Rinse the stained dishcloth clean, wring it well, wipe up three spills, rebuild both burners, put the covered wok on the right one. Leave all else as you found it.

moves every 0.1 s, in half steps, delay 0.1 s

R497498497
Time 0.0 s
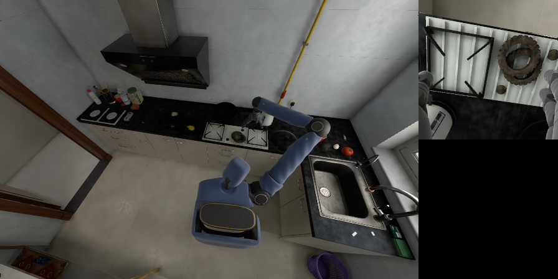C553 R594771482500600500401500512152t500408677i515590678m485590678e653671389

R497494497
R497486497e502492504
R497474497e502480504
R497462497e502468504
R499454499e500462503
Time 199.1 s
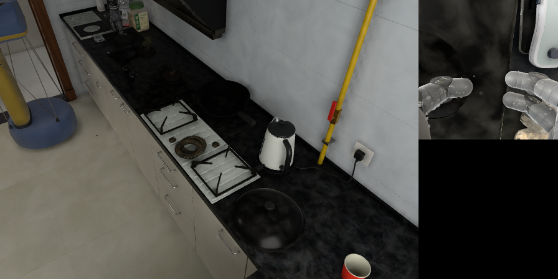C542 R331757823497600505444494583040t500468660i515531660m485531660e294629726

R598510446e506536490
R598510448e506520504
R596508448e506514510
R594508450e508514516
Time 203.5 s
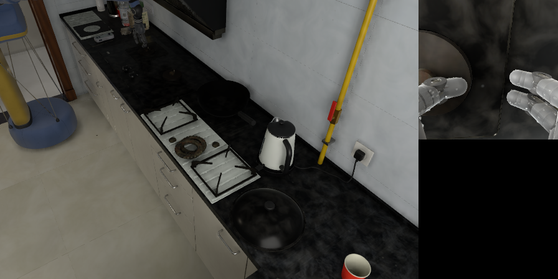C542 R373770801495600508445490583055t500460661i515537665m485537665e298644727

R478436514500500500500t500509499i500495499m500495499e494470498
R458438532t500510498i500493498m500493498
R434460550t500499501i500501500m500501500
R418482564498500500500t500499501i500501500m500501500
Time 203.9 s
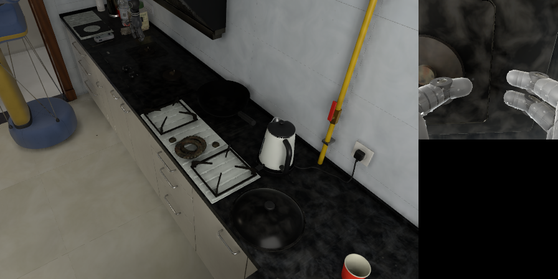C542 R367758805495600508445490583041t500469660i515532664m485532663e296638725

R410498568t500501500i500498499m500499499e502498508
R410498570t500497499i500501498m500502498e504498514
R410496568500500500500i500502498m500502498e506502518
R408494570500500500500e506502520
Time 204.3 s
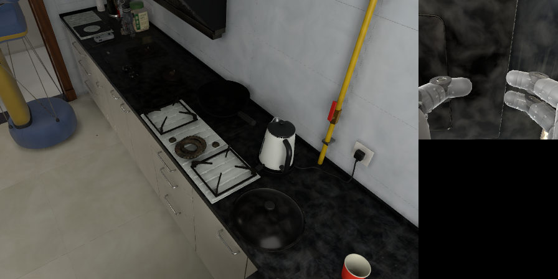C542 R349758819496600507445492583045t500466660i515533663m485534662e296637725

R406494570t500499500e508500528
R408496570e510504534
R410496570500500500500e510502538
R408498570e510502544
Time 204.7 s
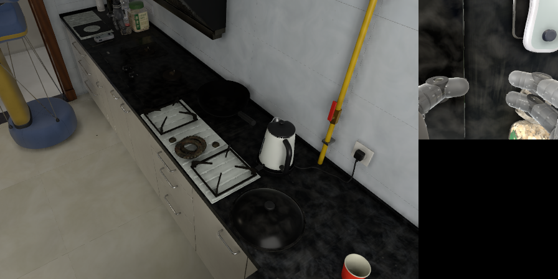C542 R330757834496600507445492583050t500463660i515536662m485535662e297636730

R410496568e510502546
R408496570500500500500e510500554
R408496570
R408496570498500500500
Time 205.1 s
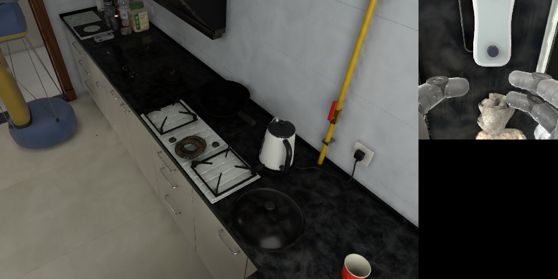C542 R311757848497600506445494583050t500463660i515536662m485535662e299634740

R410496570
R410496570e508500570
R408496568e504498574
R410496568500500500500e504502574
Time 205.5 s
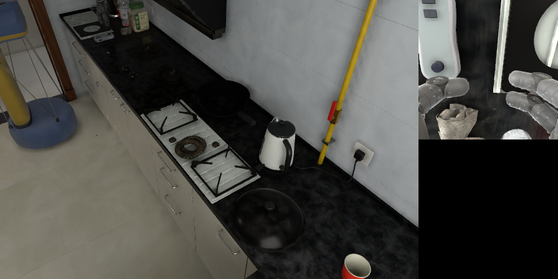C542 R292757863497600505445495583050t500463660i515536662m485535662e301634755

R408498568e502506578
R408496570e498502584
R408496570498500500500e496502588
R410496570e492504592
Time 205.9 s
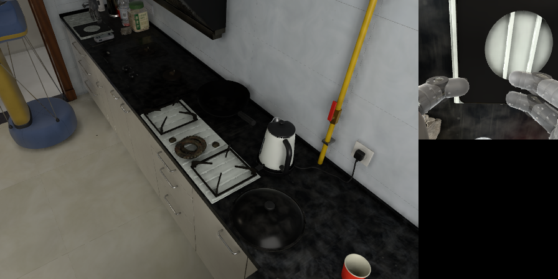C542 R273757877498600504445495583050t500463660i515536662m485535662e301633773

R410496570e488504592
R414496564e484504588
R426496554
R444496542500500500500
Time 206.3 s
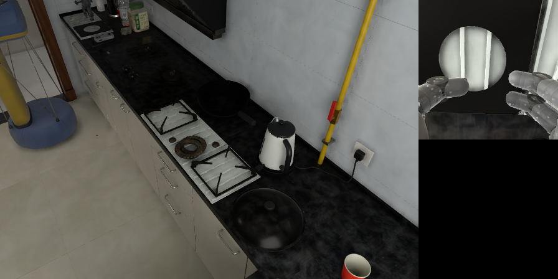C542 R255756891498600503445496583050t500463660i515536662m485536662e298633794

R470498522
hold
R498498500
hold
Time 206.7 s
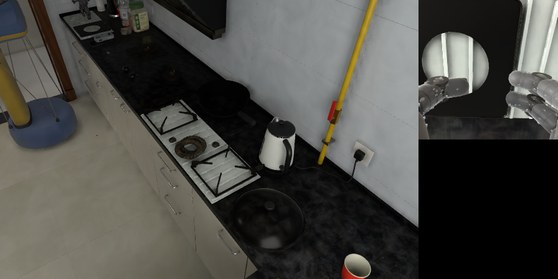C542 R250756895498600503445496584050t500463660i515536662m485536662e296633802

hold
hold
R496498502
R496498504
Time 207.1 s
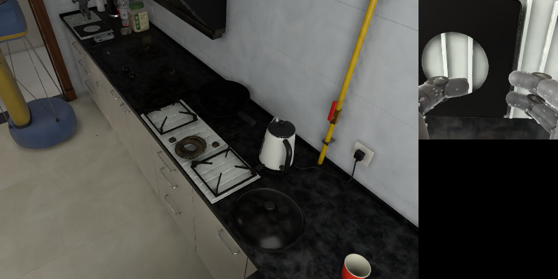C542 R250756895498600503445496583050t500463660i515536662m485536662e296634802

hold
hold
hold
R492520510
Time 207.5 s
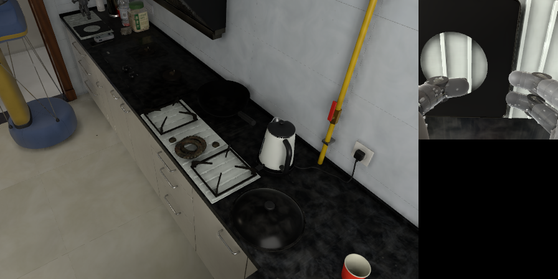C542 R249756896498600503445496583050t500463660i515536662m485536662e296634802

R484544522
R480562528500502500500e496544542
R480564526
R488554516
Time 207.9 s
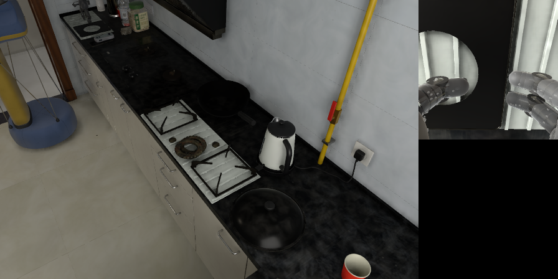C542 R247766900497600503446496584050t500463660i515536662m485536662e296639808

R492540504
R498526498
R500516496
R504508492
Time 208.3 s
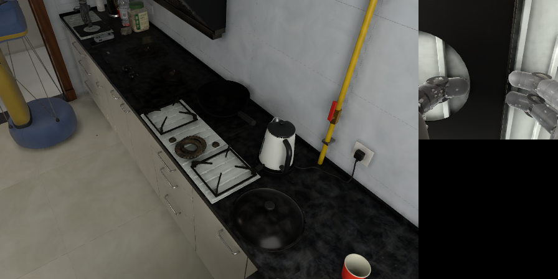C542 R246774901497600503446496584050t500463660i515536661m485535661e296646811

R506506486
R506506488
Ri500499501
Rt500497501
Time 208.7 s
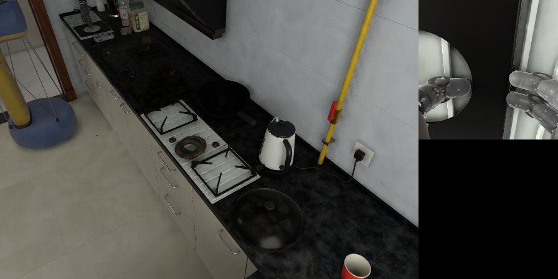C542 R247774899497600504446496584048t500466659i515536661m485536661e297647809

hold
Rt500501500m500499500
Rt500503499
hold
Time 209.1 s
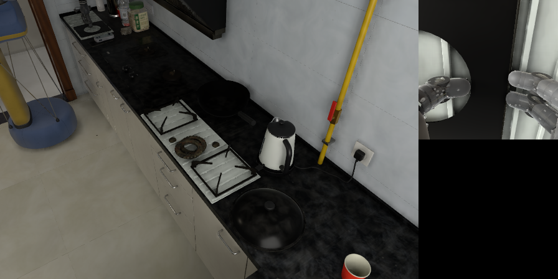C542 R247774899498600503446496584047t500466659i515535661m485536661e296647809

Rt500505500
Rt500506500
Rt500503499i500497499m500497499
Rt500502499
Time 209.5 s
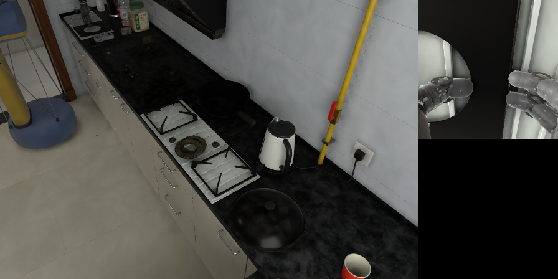C542 R247775899498600503446496584044t500470658i515536662m485536661e296647809

Rm500496499
hold
hold
R496494500
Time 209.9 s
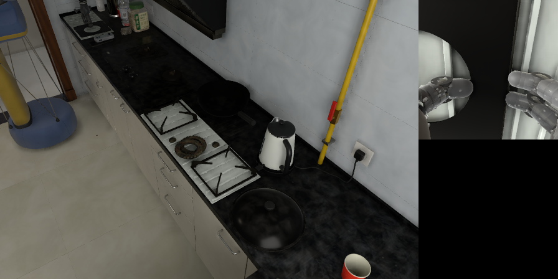C542 R247775899498600503446496584043t500469658i515535661m485535661e296647809

R496488500
R498482500m500498500
R498474500t500503500i500498499m500499499
R498458500t500504499m500498499e496470496
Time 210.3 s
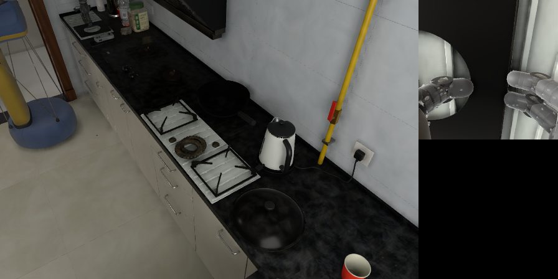C542 R247772899498600504446496584041t500469659i515533661m485533660e297646808

R500444500
R516434500t500505497m500499500
R536434498
R560442496500500500500
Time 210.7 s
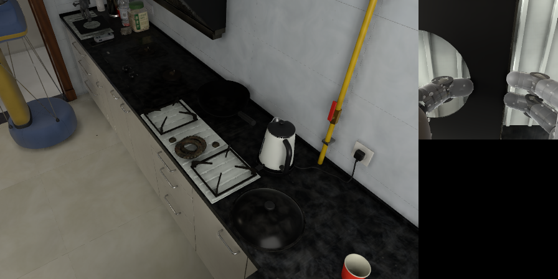C542 R250761899497600504446495584041t500469660i515532660m485532660e296639805

R572456494e506470454
R564468494502500498500
R546476496
R522486498
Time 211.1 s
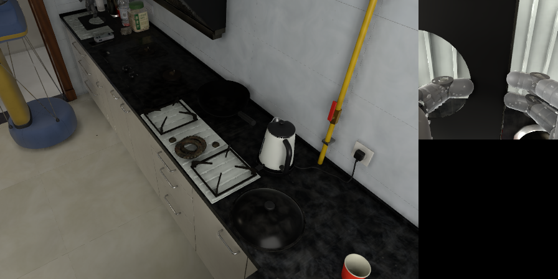C542 R263753898497600506446494584041t500469660i515533660m485532660e297632796

hold
hold
hold
hold
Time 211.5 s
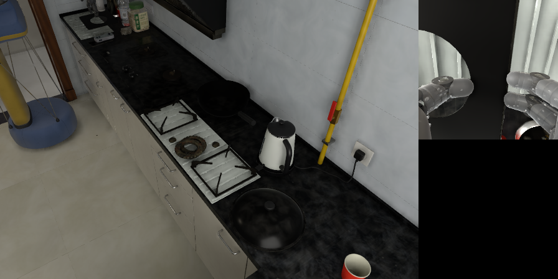C542 R265752897497600506446494584041t500469660i515533660m485532660e298632794

hold
hold
hold
hold
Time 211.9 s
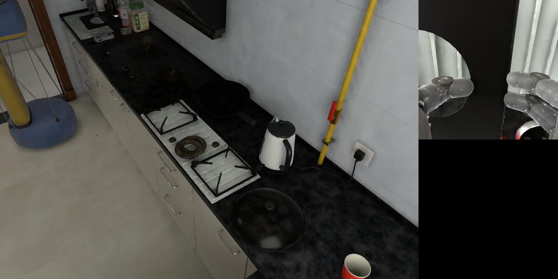C542 R265752897498600506446494584041t500469660i515533660m485532660e298632794

B500499500
B500496500
B500492500
B501488500
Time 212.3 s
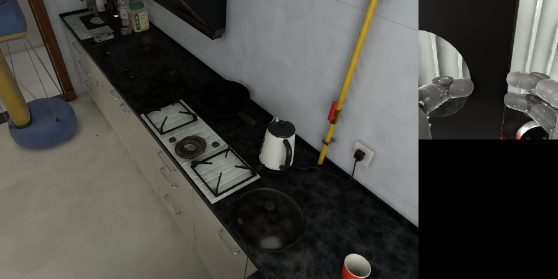C542 R266752897498600506446494584041t500469660i515533660m485532660e298632794

B501484500
B501480501
B501476501
B502471500
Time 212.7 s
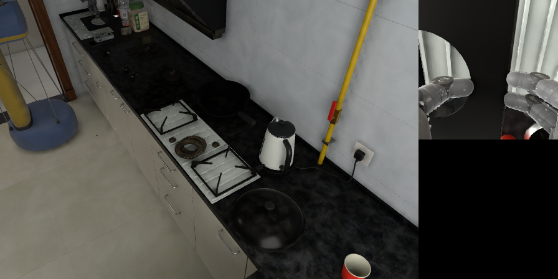C542 R270752890498600506446494584041t500469660i515533660m485532660e301632788

B502467500
B502464501
B502461501
B503457500
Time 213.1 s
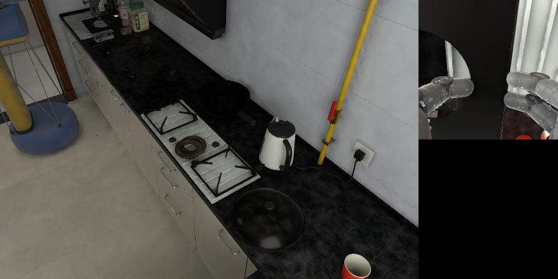C542 R277752878498600506446494584041t500469660i515533660m485532660e308632777

B503454500
B503451501
B503448501
B503446500
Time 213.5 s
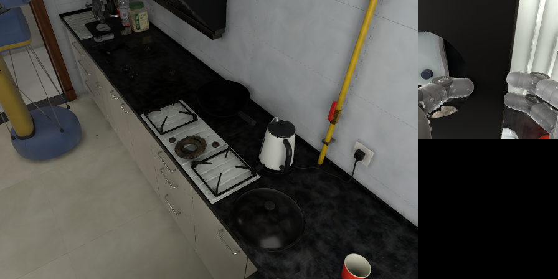C542 R287752862498600506445494584041t500469660i515533660m485532660e318632761

B503444500
B503441501
B503440501
B503438501
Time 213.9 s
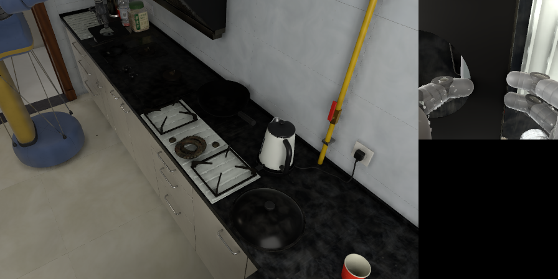C542 R300752841498600506445494583041t500469660i515533660m485532660e331632741

B504437500
B504435501
B504435501
B503436501
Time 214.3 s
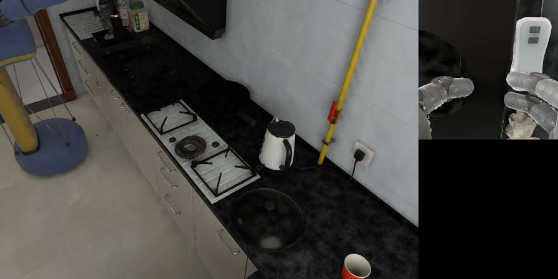C542 R314752819497600506445494583041t500469660i515533660m485532660e345632719

B503436500
B504435500
B504435501
B504437501
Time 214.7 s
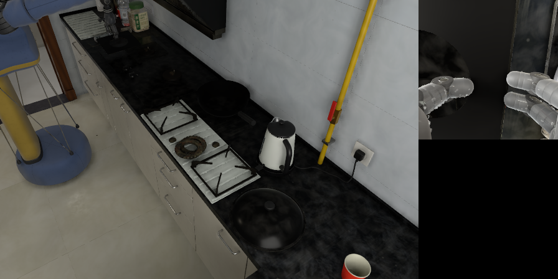C542 R328752795498600506445494583041t500469660i515533660m485532660e359632696

B503437501
B503438501
R496496500 B503440501
B504443500
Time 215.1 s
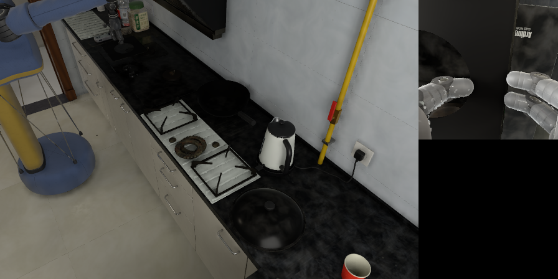C542 R341752773497600506445494583041t500469660i515533660m485532660e373632673

B503445500
B503447501
B503449501
B503452500
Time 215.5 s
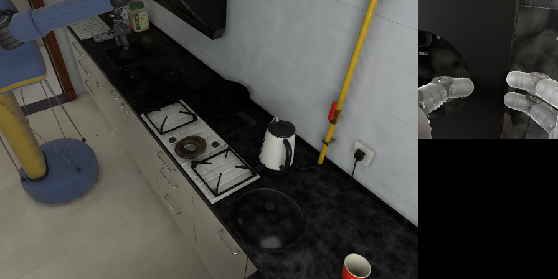C542 R353752754497600506445494583041t500469660i515533660m485532660e386632654

B502455500
B502459501
B502462501
B502466500
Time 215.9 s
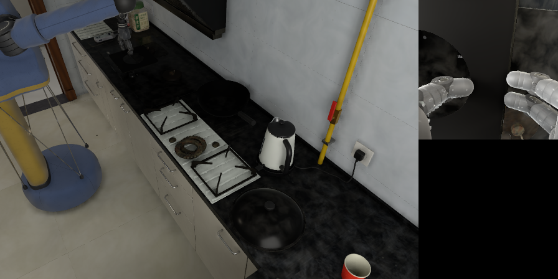C542 R363752738497600506444494583041t500469660i515533660m485532660e396632638

B502469500
B502473500
B501477501
B501481500
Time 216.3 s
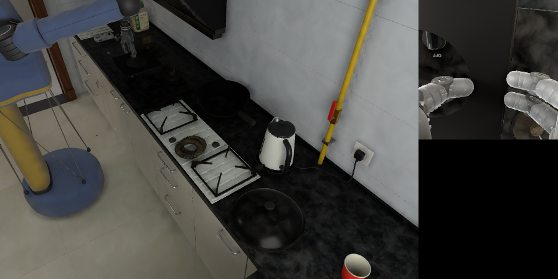C542 R370752728497600506444494583041t500469660i515533660m485532660e403632627

B501485500
B501490500
B500494500
R498496502496500498500
